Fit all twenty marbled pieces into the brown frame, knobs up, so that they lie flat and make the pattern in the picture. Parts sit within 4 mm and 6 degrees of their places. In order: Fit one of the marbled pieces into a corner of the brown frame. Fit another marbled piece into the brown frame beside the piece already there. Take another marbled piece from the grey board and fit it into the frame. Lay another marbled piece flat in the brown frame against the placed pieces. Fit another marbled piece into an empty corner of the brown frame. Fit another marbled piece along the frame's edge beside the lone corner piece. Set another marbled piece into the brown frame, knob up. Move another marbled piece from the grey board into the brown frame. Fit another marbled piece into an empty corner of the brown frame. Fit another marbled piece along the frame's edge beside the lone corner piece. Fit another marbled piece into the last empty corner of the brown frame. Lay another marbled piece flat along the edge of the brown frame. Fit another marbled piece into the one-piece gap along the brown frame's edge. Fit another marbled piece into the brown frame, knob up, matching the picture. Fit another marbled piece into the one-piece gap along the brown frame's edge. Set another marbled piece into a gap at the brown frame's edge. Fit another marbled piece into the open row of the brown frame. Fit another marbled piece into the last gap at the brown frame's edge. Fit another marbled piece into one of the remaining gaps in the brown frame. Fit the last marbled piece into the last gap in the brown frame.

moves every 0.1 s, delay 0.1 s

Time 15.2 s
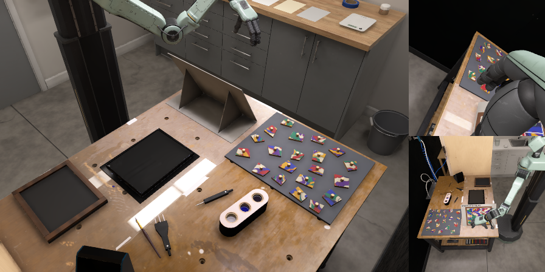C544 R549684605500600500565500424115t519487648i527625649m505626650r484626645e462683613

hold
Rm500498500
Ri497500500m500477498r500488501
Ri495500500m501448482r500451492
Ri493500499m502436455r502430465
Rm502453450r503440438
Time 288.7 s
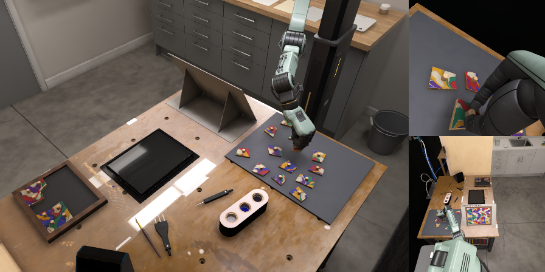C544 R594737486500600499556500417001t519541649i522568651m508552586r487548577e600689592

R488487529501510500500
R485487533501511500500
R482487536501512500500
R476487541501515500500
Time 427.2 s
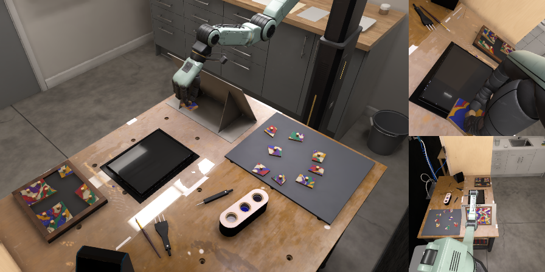C544 R479706516500600500426500432002t520539648i522567650m508553586r487549577e559667597

R455493544500501500500
R457496547
R460497548
R463500550500501501500
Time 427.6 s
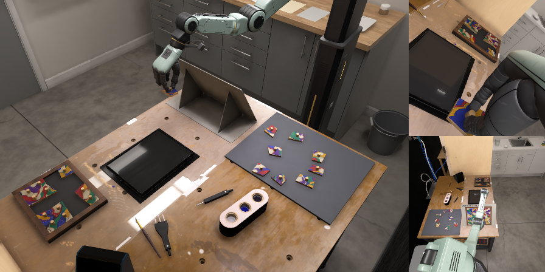C544 R459704537501600500426500433002t520539648i522567650m508553586r487549577e548661607

R466501553
R471504556500501500500
R475506557
R480508559500501500500
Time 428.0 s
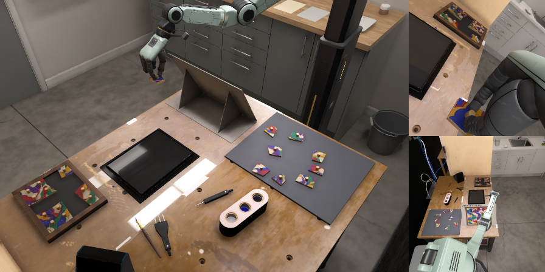C544 R445705561500600500425500434002t520539648i522567650m508553586r487549577e541660620

R486511560500502500500
R493513560500502500500
R501516560500502500500
R509518559500503500500
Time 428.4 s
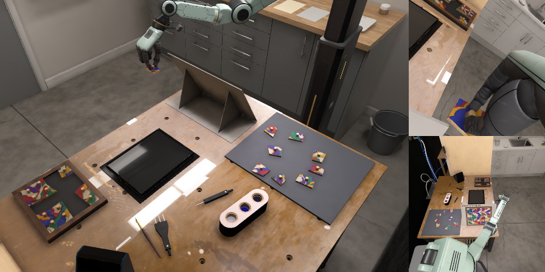C544 R439710587500600499423499436002t520539648i522567650m508553586r487549577e542671635

R516520558500503500500
R523522554501503500500
R528522549501503499500
R526519537500503499500
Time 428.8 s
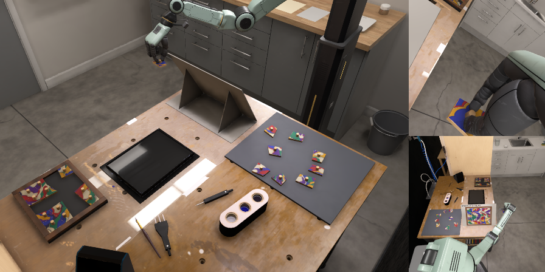C544 R448719613499600500420499440002t520539648i522567650m508553586r487549577e553689647

R520513524500503499500
R511507512
hold
hold
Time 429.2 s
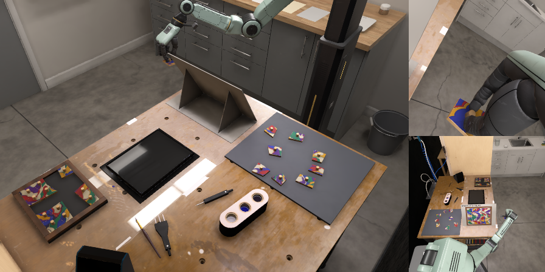C544 R455724622499600499418499442002t520539648i522567650m508553586r487549577e559694651

hold
hold
B506500498
B516500493
